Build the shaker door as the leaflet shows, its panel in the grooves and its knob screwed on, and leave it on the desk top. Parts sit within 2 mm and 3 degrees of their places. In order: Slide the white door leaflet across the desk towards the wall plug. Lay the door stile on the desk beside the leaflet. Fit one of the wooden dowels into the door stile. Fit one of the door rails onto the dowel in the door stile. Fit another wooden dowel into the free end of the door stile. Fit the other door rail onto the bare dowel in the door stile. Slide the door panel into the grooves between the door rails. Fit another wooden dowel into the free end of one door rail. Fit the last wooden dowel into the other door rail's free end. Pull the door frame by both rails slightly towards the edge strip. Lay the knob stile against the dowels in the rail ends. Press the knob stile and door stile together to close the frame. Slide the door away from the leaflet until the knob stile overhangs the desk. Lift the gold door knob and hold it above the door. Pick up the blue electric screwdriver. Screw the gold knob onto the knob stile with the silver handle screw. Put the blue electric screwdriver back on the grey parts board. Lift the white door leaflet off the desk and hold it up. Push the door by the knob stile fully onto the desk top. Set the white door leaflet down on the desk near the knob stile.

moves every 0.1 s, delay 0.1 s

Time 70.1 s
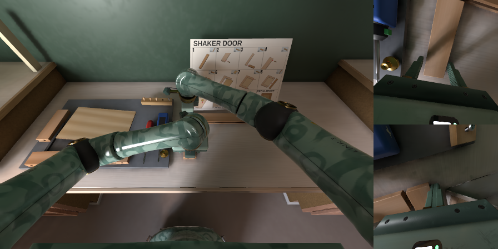C553 R505628362501598521502479598000e555566299 L505627312501597524600500498060e434587290 E500553

L500499492
L500500480
L501500471
L501500468
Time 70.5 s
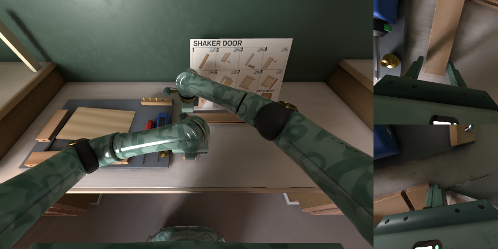C553 R505628362501598521502479598000e555566299 L505627308501597524600500498060e434587290 E500553

L501500475
L500500487
hold
hold
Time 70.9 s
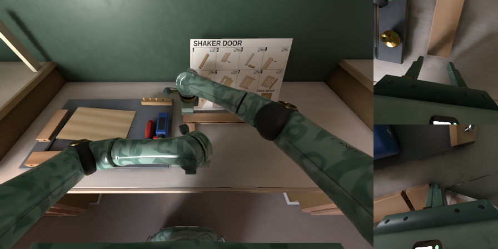C553 R505628362501598521502479598000e555566299 L505627299501597524600500498060e434588289 E500553

hold
L500500500500500500460
L500500500500500500460
L500500500500500500460
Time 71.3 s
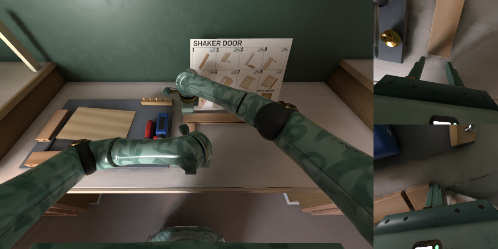C553 R505628362501598521502479598000e555566299 L505627299501597524600500498036e434588289 E500553

L500499500500500500479
hold
hold
L499500502
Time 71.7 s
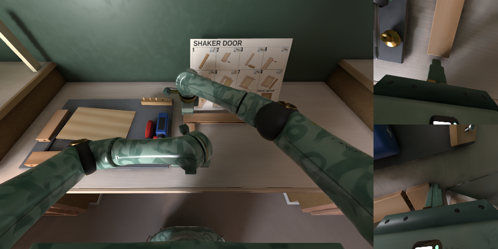C553 R505628362501598521502479598000e555566299 L505627299501597524600500498000e434588290 E500553

L497500507e498503497
R500503498 L497500510
R500503497 L498500510
R500503496 L499500509
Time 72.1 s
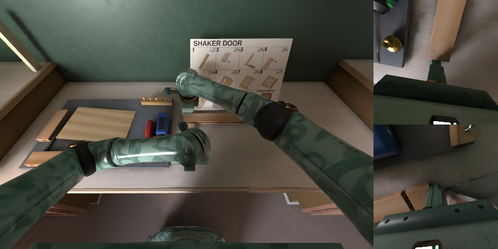C553 R505628362501598521502479598000e555566299 L504627301501597523600500498000e433588289 E500553

R500503495 L499499512
R500503493 L499499515
R500503492 L499499517
L498499516
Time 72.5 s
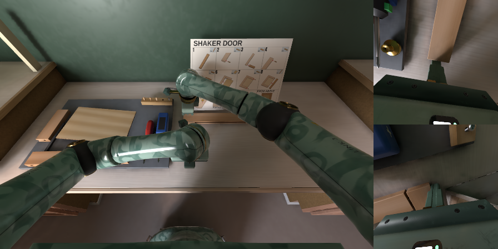C553 R505628362501597522502478597000e556566299 L504627303501598521600499498000e433588289 E500553

L498499514
R499503491
hold
hold
L498499515
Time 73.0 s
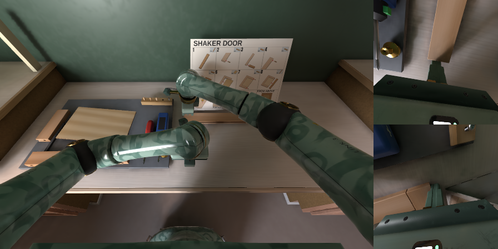C553 R505628362501597523502477597000e557566299 L505627304501598520600499497000e433588289 E500553

L498499517
R499503490
hold
hold
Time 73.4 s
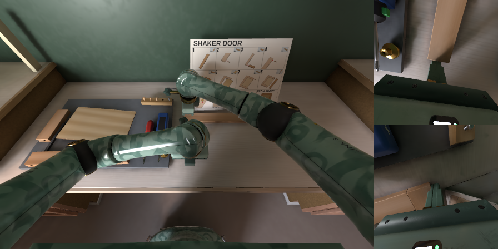C553 R506628362501597523502477597000e557566299 L505627304501598519600499497000e433588290 E500553

R499503495 L498498503
R499503500 L499497494
R500503502 L500498492
R500501502 L500497495
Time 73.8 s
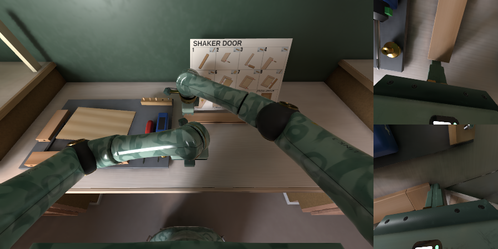C553 R505628362501598521502479598000e555566299 L504627303501597523600500498000e433588290 E500553

R500489502 L500483500501499500500
R500476502 L499467503500497499518
R500466500 L495464509500489496500e496475517
R500468499 L490472515499481494500e490481511
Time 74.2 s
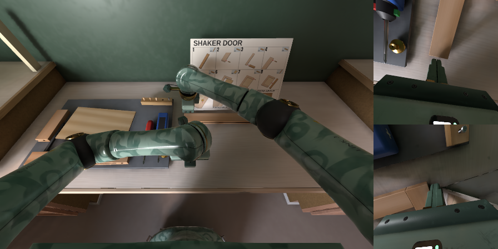C553 R505624362501598521502479598000e556564300 L504620302501597524600499500015e433582293 E500553

R500480500 L487480522498474492500e486486506
L486484526498470491500e484488504
L485487527498469490500e483491502
R500499499 L485488527498469490500e483493500
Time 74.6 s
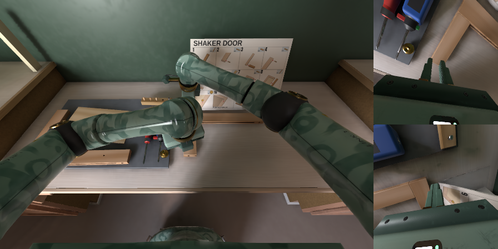C553 R505615363500598521502479598000e557560301 L500611311503597522594489534018e428576297 E500553

L484489528499469490500e484494499
L485490528499468489500e485496498
L485492528499469489500e486498497
L485493528499469489500e488499496
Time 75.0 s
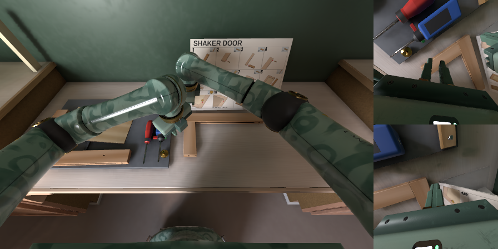C553 R505615363500598521502479598000e557560301 L494606323508597522567479571018e422573297 E500553

L485494528500469489500e489501496
L484495529500469488500e490502496
L484496529500470488500e491503495
L484497530500470488500
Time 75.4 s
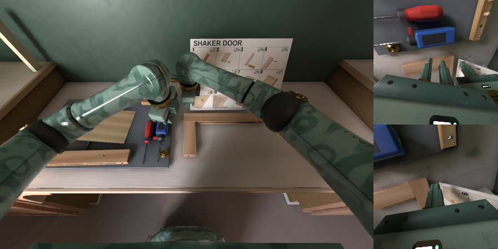C553 R505615362500598521502479598000e557560301 L488604335513596525525473593018e417573295 E500553

L485499529501470487500
L484500530501470487500
R500500500 L484501530501470487500
L484501530501470486500
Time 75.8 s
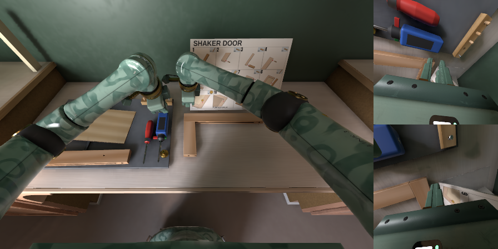C553 R505615363500598521502479598000e557560301 L481603348518593531478473594018e414575293 E500553

L484503531502470485500
L484505531502471485500
L484507531502471485500
L484508531503471485500
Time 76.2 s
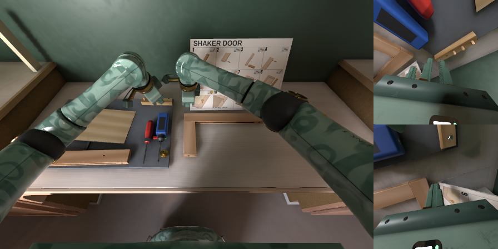C553 R505615363500598521502479598000e557560301 L474605363522588541432483571018e413578291 E500553

L485509529503474486500
L486508526503477487500
L490506518502484491500
L495503510501491495500
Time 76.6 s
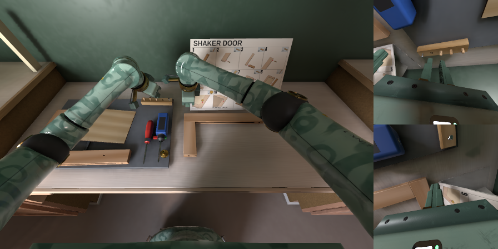C553 R505615363500598521502479598000e557560301 L469609374521584551411496545018e415580290 E500553

L499500504501496498500
hold
hold
L501510501500500500500
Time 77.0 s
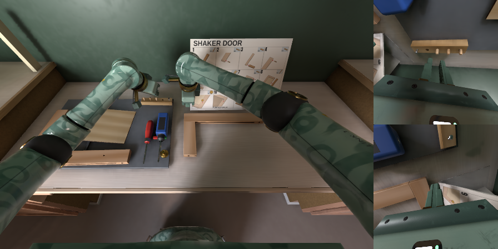C553 R505615363500598521502479598000e557560301 L467610377521582553407500536018e415581290 E500553

L501520502500499500500
L501523502
L500519500
L500510499
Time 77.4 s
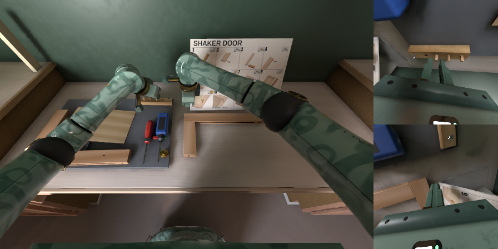C553 R505616363500598521502479598000e557560301 L467616377520582553406500535018e417583289 E500553

hold
hold
L500502499500500500482
hold
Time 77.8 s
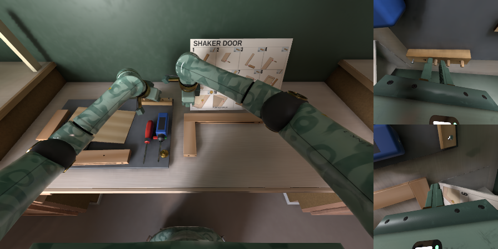C553 R505615363500598521502479598000e557560301 L467618378520582554407500536018e417584288 E500553

hold
hold
hold
hold
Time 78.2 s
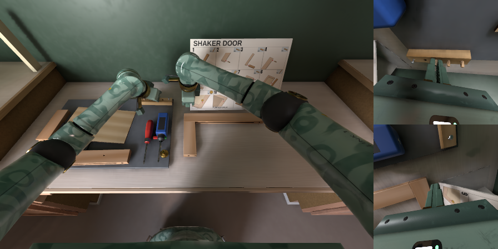C553 R505615363500598521502479598000e557560301 L468618378521582554407500536006e417584288 E500553

hold
hold
hold
hold
